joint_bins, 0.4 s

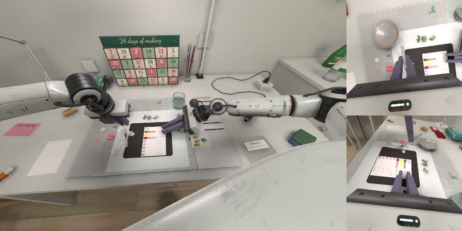R joints 60 66 -87 113 -71 24 -50, 447 -112 26, 30 77 -56, 93 -36 0, 14. L joints 97 26 -104 100 -103 68 -120, 522 52 70, 32 -11 -94, -32 -95 0, 12. Torso joints 267. Base. Head -22 49. Camera 142 -30 483, 61 -25 -75, -38 -92 0

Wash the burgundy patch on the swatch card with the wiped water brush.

128 128 128 128 128 128 128 28 134 110 135 128 134 139 143 18 128 128 128 128 128 128
